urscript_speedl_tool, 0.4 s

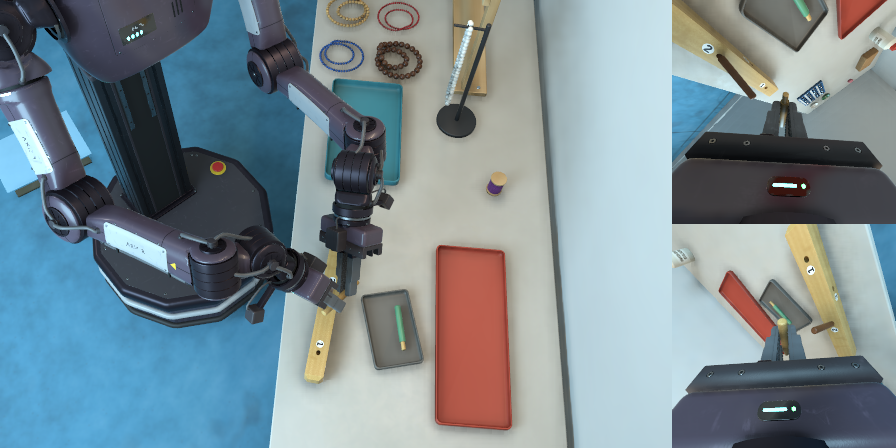R 60 1187 454, 59 80 -8, -64 53 55, 11. L 83 1184 484, -3 70 -71, 64 -53 -55, 11. Camera 1334, 5 89 46, 100 -5 0

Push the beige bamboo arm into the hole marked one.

speedl(in_tool([0.000, 0.000, 0.000, 0.00, 0.00, 0.00]), a=5) # right
rq_move(255) # right
speedl(in_tool([-0.001, 0.000, -0.001, 0.00, 0.00, 0.00]), a=5) # left
rq_move(185) # left
